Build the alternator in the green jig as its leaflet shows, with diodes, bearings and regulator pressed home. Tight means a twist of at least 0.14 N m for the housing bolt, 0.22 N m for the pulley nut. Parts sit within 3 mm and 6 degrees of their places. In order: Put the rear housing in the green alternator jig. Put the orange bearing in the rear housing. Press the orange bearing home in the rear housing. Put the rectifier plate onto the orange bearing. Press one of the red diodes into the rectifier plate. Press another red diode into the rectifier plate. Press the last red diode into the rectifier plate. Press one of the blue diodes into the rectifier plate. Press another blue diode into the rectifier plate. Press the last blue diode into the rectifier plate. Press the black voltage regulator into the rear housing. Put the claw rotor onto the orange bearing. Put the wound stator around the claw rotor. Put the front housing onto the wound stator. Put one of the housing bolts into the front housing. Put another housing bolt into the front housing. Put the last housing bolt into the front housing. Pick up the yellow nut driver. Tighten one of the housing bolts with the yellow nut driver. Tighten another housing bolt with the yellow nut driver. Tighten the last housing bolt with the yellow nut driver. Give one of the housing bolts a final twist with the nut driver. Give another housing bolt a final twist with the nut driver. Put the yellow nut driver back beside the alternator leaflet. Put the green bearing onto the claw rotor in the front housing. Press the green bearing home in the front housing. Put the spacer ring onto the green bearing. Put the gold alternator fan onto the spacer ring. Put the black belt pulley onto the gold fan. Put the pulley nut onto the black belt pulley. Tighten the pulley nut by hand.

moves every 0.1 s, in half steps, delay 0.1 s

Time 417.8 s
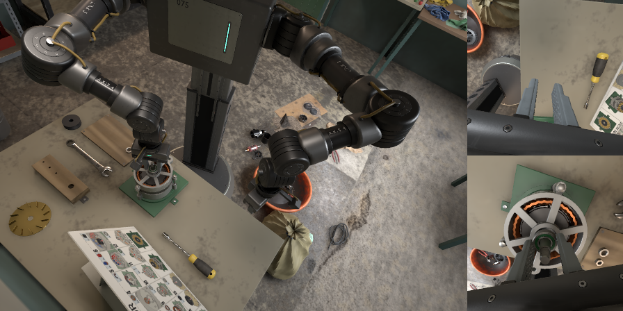C554 R469714377500600499401500511034e417614385 L552690337500600500429500429022e606597354

R500512500
R500510500
R500506500
hold
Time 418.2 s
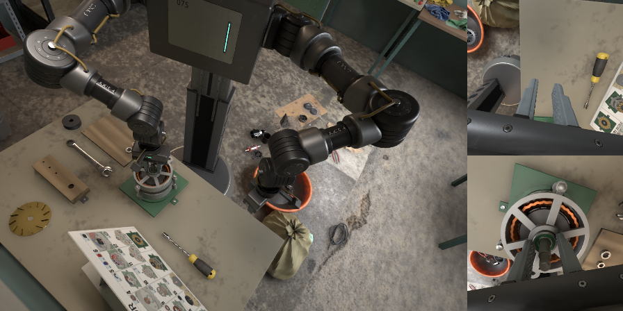C554 R469715377500600499401500511034e418616385 L552690337500600500430500429022e606597354

hold
R500502500500500500510
R500502500500500500505
hold
hold
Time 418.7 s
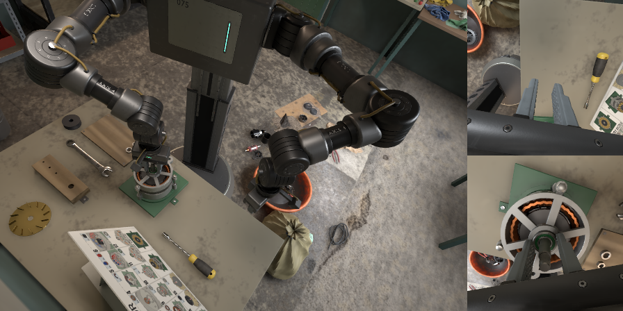C554 R469716377500600499401500511039e418616385 L552690337500600500430500429022e606597354

hold
R501494502
R501490502
R500488500502500499500
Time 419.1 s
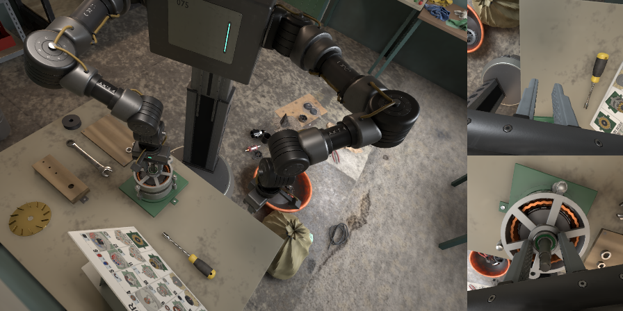C554 R470715377500600499401500511039e418615385 L552690337500600500430500429022e606597354

R499490498
R499494498
hold
hold
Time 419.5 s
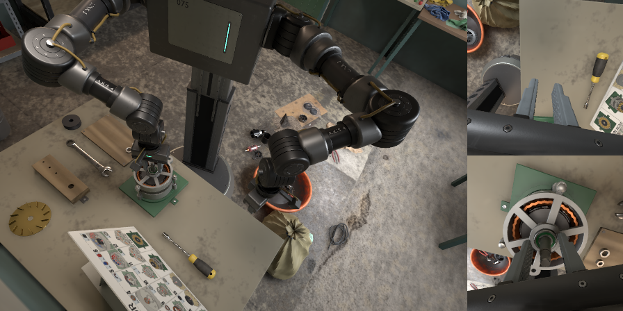C554 R470713377500600500401500511039e417614385 L552690337500600500430500429022e606597354

R498498501500500500481
hold
R500500500
hold
hold
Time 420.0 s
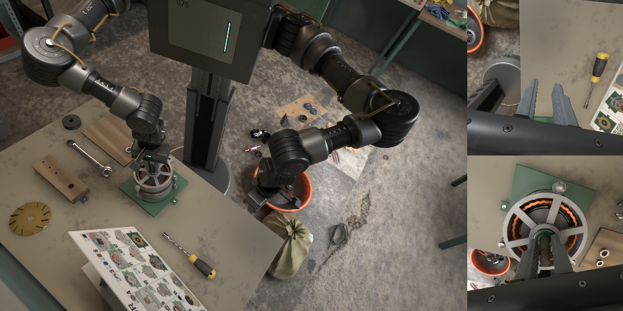C554 R469713377500600500401500511020e417614385 L552690337500600500430500429022e606597354

R500504500e506496498
R500508500
R500512500
R500516503
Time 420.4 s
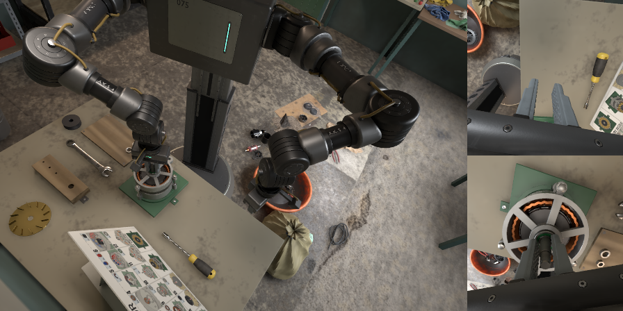C554 R470714377500600500401500511020e418614385 L553690337500600500430500429022e606597354

R500522503
R498528501
R498528501
R498530501
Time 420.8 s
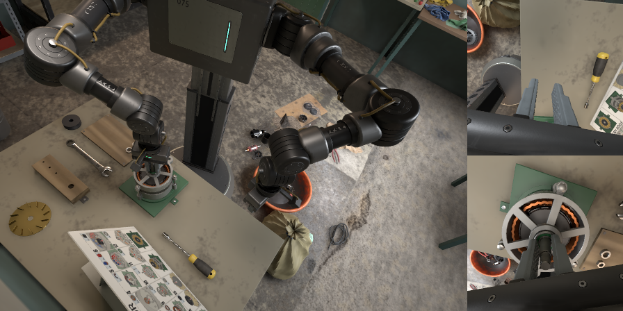C554 R470715377500600500401500511020e418614385 L553690338500600500429499429022e606597354

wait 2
R498522501
R498514501
R498506501
R498498501
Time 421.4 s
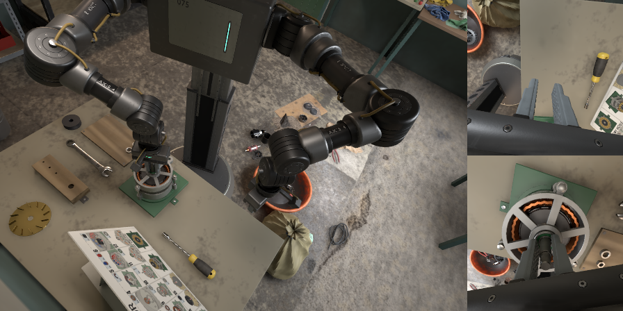C554 R470715377500600500401500511020e418614385 L553691337500600500429500429022e606597354

R498488501
R501474502
R501450502
R501430502
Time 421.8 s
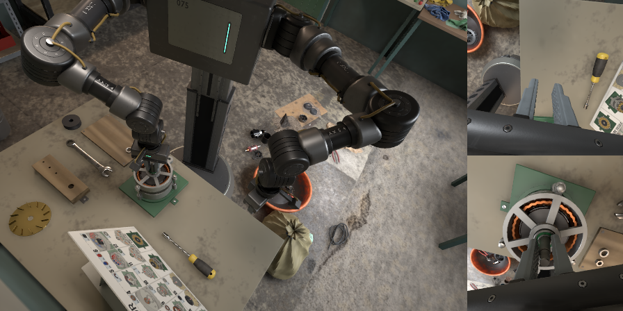C554 R470711377500600500401500511020e417610385 L552690337500600500430500429022e606597354

R500420500
R498426504501500502516
R489454513
R479488523500500500500
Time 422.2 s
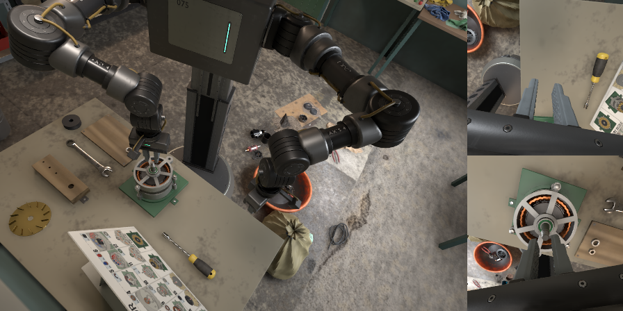C554 R469696377500600500401500511020e415600386 L553690337500600500430500429022e606597354

R466526538
R453550551e459536512
R446566562e456544515
R444570566e453554520
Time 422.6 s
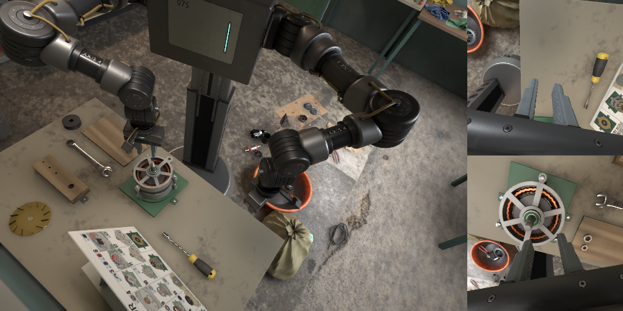C554 R462702386500600500401500511036e407606388 L552690337500600500429500429022e606597354

R444570566
R444570566
R444572566
R444570566
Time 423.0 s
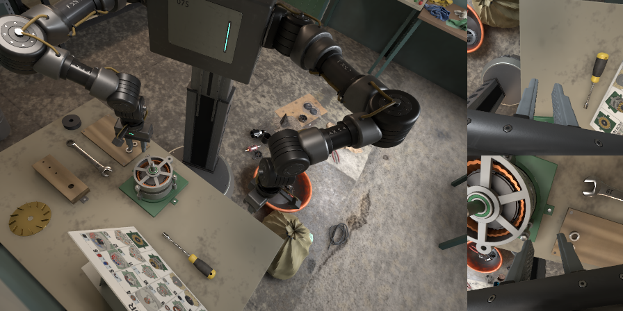C554 R450717399500600500401500511036e396619394 L553690337500600500430500429022e606596354

R449562559
R458552551
R470538537
R479524523
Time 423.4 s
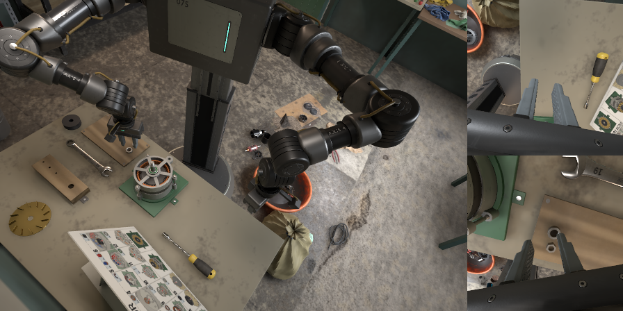C554 R440729411500600500401500511036e386630403 L552690337500600500429500429022e606596354

R492510509
hold
hold
hold
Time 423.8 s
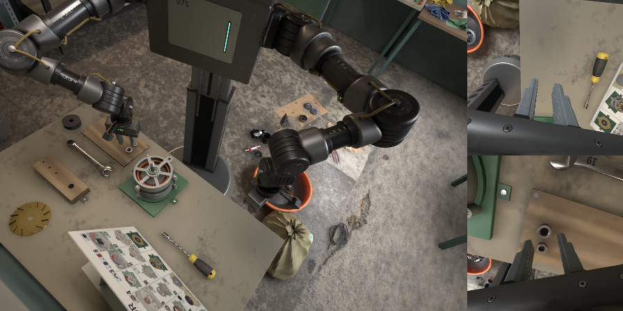C554 R438731413500600500401500511036e385631404 L552690337500600500430500429022e606596354

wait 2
R500506500
R502514499
R500524500
R500532500
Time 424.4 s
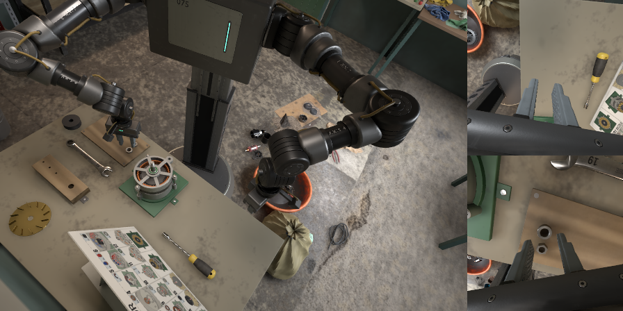C554 R439733413500600500401500511036e385633405 L552690337500600500429500429022e606596354

R501532502
R500526500
R501524502
R500522500
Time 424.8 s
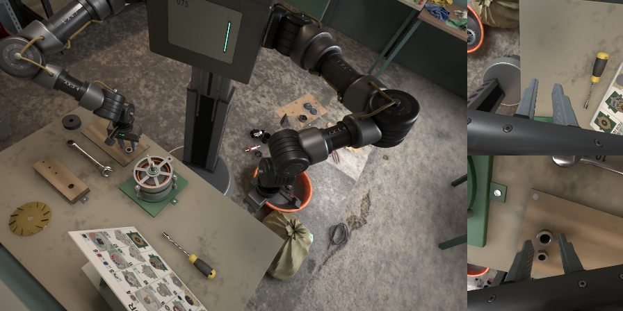C554 R439739413500600500401500511036e386638406 L552690337500600500429500429022e606596354

R500516500e498522511
R500510500e495522514
R500506500
hold
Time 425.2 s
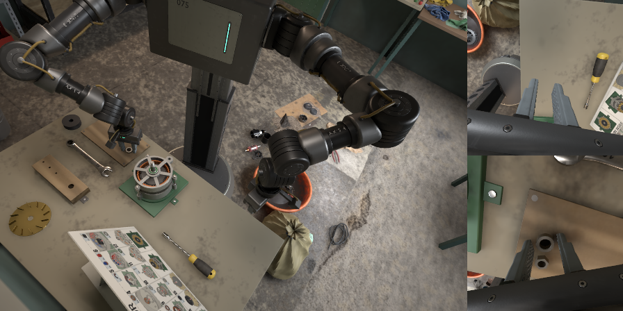C554 R439742413500600500401500511036e385642409 L552690337500600500430500429022e606597354

hold
R500498500500500500465
hold
hold
hold
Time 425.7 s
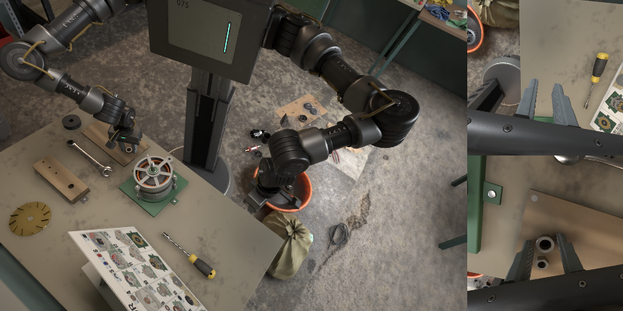C554 R439742413500600500401500511027e385642409 L553690337500600500430500429022e606597354

hold
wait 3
R500490500
R500474500
R500450500
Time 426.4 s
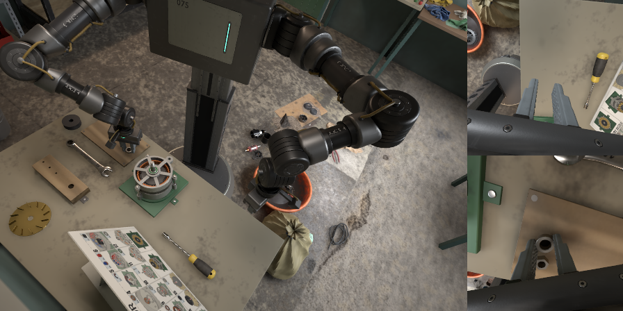C554 R439741413500600500401500511025e384640408 L552690337500600500429500429022e606597354

R503434500
R505428496
R509432488
R523440473
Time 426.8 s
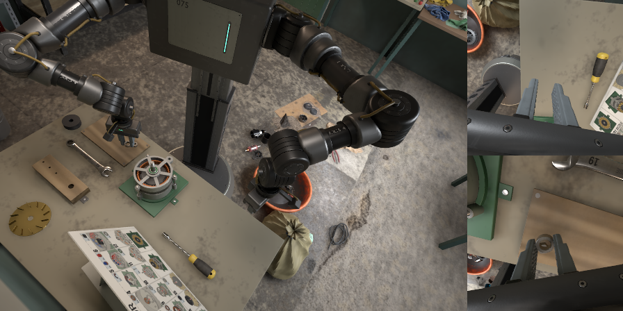C554 R439728412500600500401500511025e385630404 L552690337500600500430500429022e606597354

R535448460
R549448445
R558442433e562440452
R562438429
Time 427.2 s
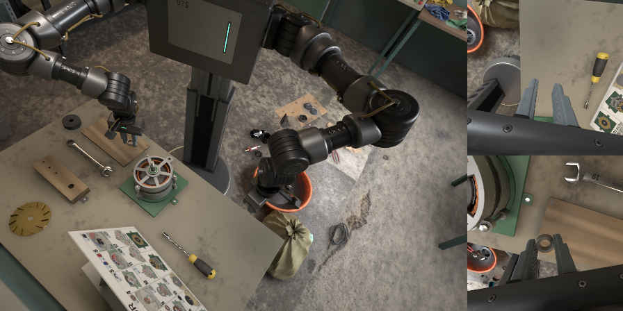C554 R447716403500600500401500511025e395619395 L552690337500600500430500429022e606597354

R561436428
R561436431
R561438431e562432472
R556444434e562424477
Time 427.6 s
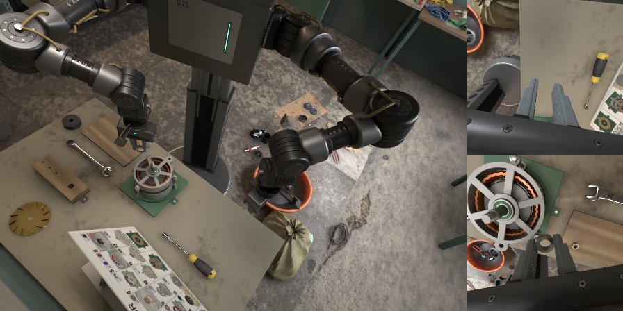C554 R461701386500600500401500511025e407606388 L552690337500600500430500429022e606597354

R549450442
R535468460
R522486476
R509504488
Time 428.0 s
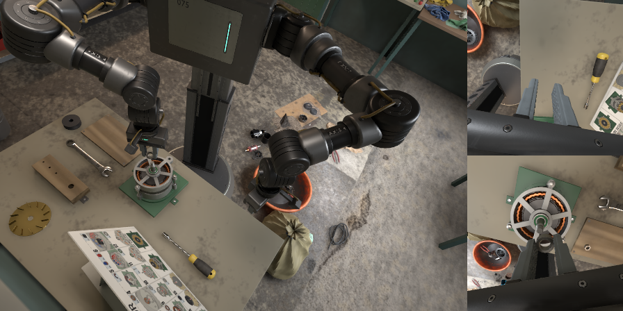C554 R470694377500600500401500511025e416598385 L553691337500600500430500429022e606597354

R500516497
R498520501
R500518500
R500514500
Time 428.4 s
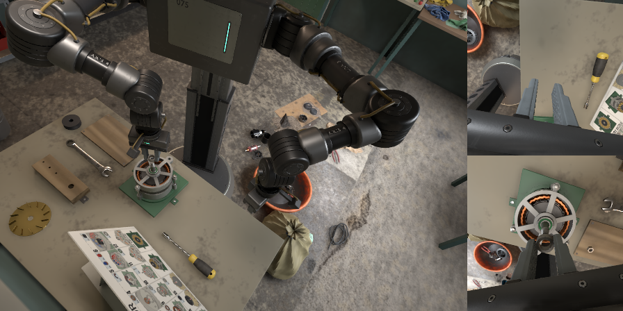C554 R470697377500600500401500511025e416601385 L552690337500600500429500429022e606597354

R500510500
hold
hold
hold
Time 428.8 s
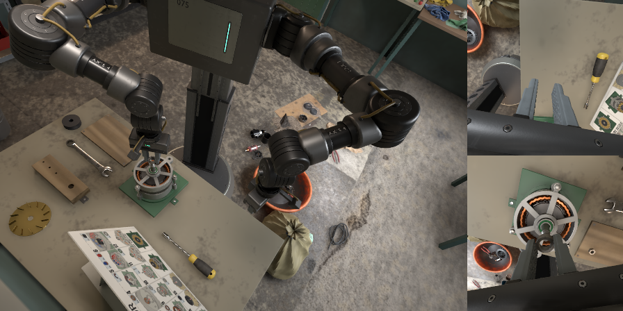C554 R470699377500600500401500511025e416602385 L552690337500600500430500429022e606597354

R498504501
R498508501
R498512501498500501500
R500512500
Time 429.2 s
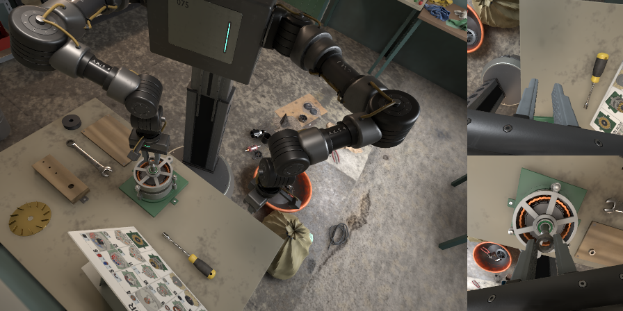C554 R469700377500600500401500511025e416603385 L552690337500600500430500429022e606597354

R500516500
R500522500
R500532500
R500536500
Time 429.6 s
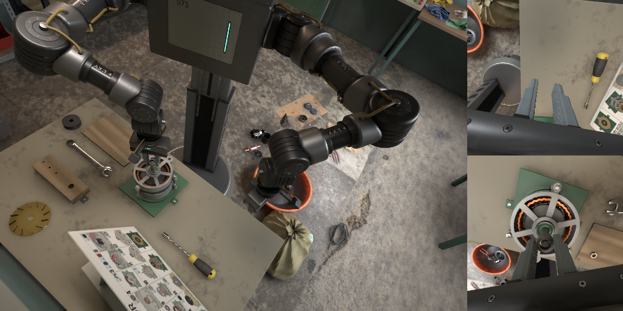C554 R469705377499600499401499511025e417607385 L553690337500600500430500429022e606597354

R500534500499500498500
R500528503
R498522501
R498516501
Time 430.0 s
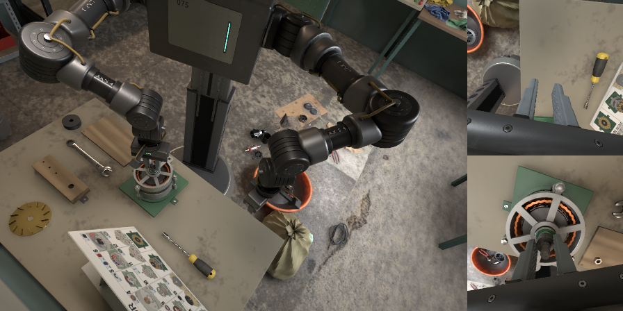C554 R469711377500600499401500511025e417612385 L552690337500600500429500429022e606597354

R500512500
R500510500
R500508500
R500506500
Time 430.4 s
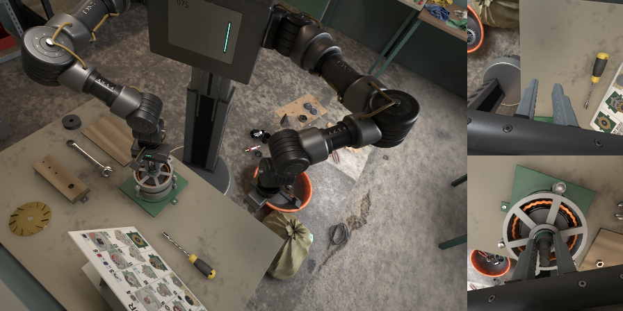C554 R469714377500600499401500511025e417614385 L553690337500600500430500429022e606597354

hold
hold
R501502502500500500510
hold
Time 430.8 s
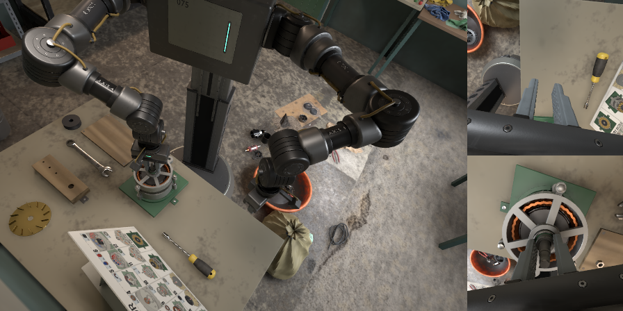C554 R469714377500600499401500511033e417614385 L552690337500600500430500429022e606597354

hold
hold
R500498500
R500488500
R500474500
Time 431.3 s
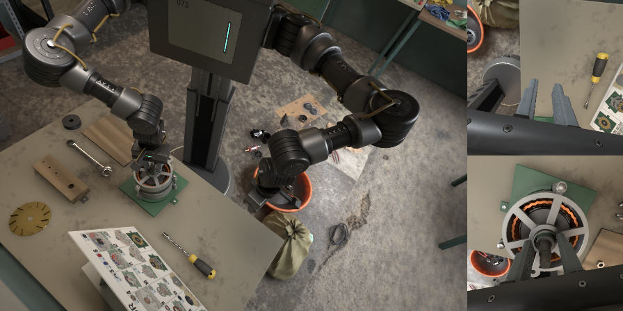C554 R469714377500600499401500511035e417614385 L552690337500600500430500429022e606597354

R500450500e498456497
R498430501e496438501
R494428502
R486442505500502500476
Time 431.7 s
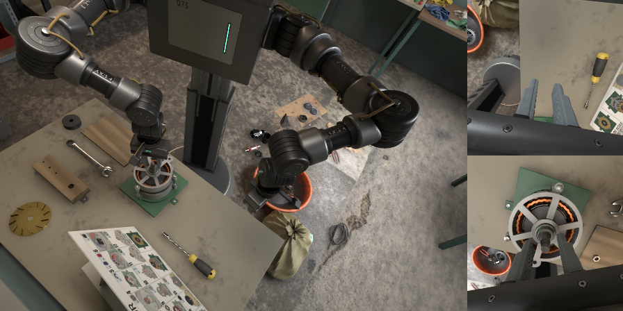C554 R469703377500600499401500511035e416603385 L552690337500600500429500429022e606597354

R465474510
R442500515503504500500
R418522520503506500500
R402532525500508500500
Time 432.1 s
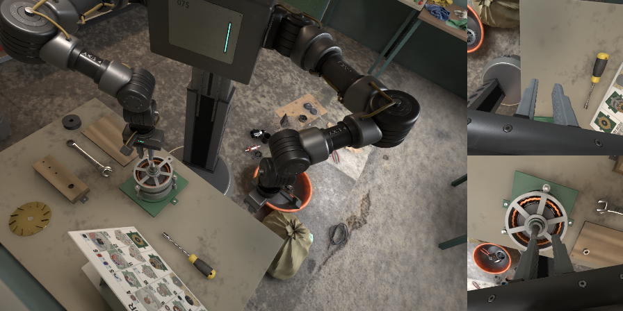C554 R461698379500600499401500513011e406602389 L553691337500600500430500429022e606597354

R394536528500508500500
R395534530500508500500e409520552
R394536528500508500500e411518558
R397536528500508500500e415518563
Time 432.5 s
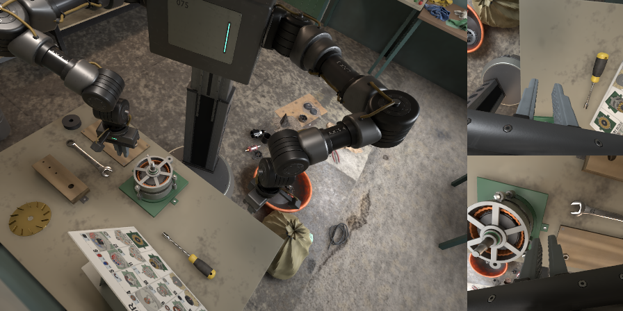C554 R439706385500600499402500519011e386606399 L552690337500600500429500429022e606597354

R394536528500510500500
R394536528500510500500
R394536528500508500500
R394536528500508500500
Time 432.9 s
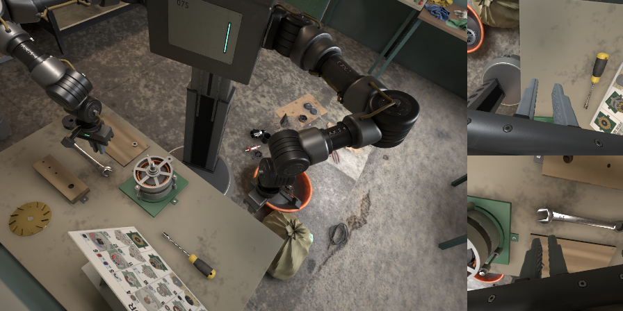C554 R417713390500600499403500525011e370611415 L552690337500600500430500429022e606597354

R394534528500508500500e444508576
R394536528501508502500e448520581
R396534527500508500500e453528584
R395534530500508500500
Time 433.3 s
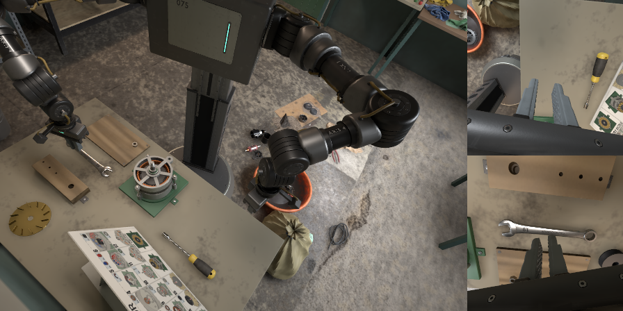C554 R396721396500600500405500530011e359615432 L552690337500600500430500429022e606597354

R405532525498508501500
R419528522498508501500
R442518515
R464510509501502502500
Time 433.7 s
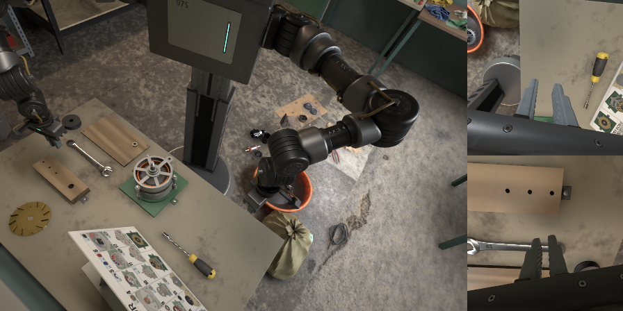C554 R377727401500600500407500536011e354618443 L552690337500600500429500429022e606597354

R485504503
R496502501
hold
hold
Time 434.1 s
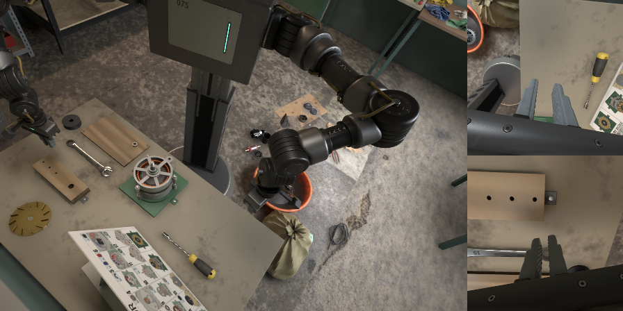C554 R374728402499600500407499536011e354618443 L552690337500600500430500429022e606597354

hold
B504500502
B515500508
B531500517
B544501526
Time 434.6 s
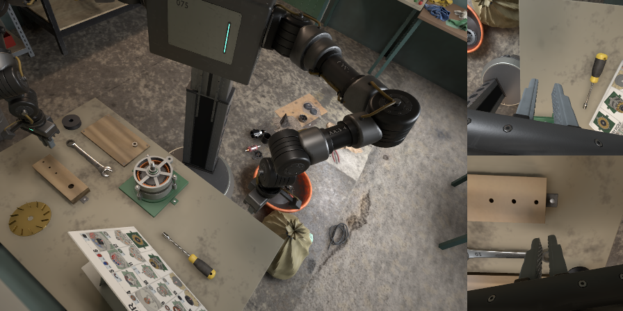C554 R374727394499600499406500534011e353618433 L554689333500600499431499428022e606597349

R499506486502500499500 L499508486 B550502530
B551502529
B544501524
B533501517
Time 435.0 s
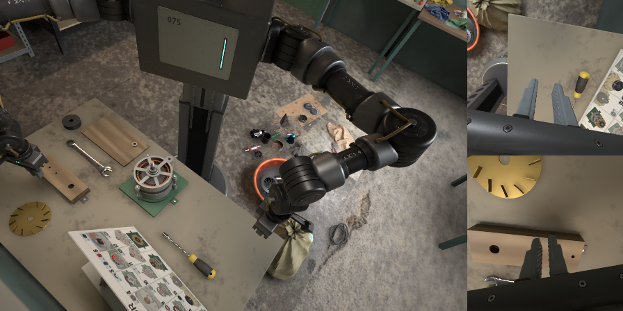C554 R376729359500600501403500526011e352618399 L560691314500600501437500422022e612597338

R499494513 L499492513 B518500510
B505500507
B499500514
B499500522
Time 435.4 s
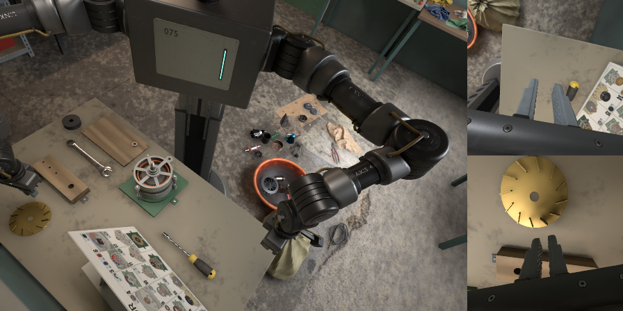C554 R378728352500600500403500522011e352618390 L564690313500600500440500420022e615597337

B500500519
hold
hold
hold
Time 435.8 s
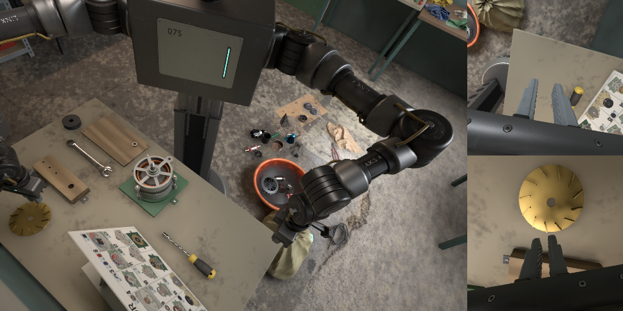C554 R382728347500600500402499519011e354618384 L570691315499600500443500418022e618597341

hold
hold
hold
hold
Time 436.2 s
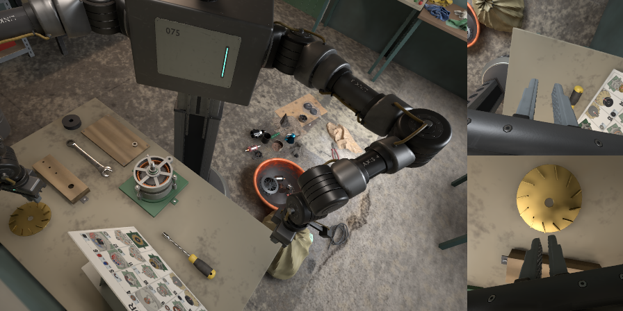C554 R381728348500600500402500519011e354618385 L568690316500600500443500418022e618597341

hold
hold
hold
hold
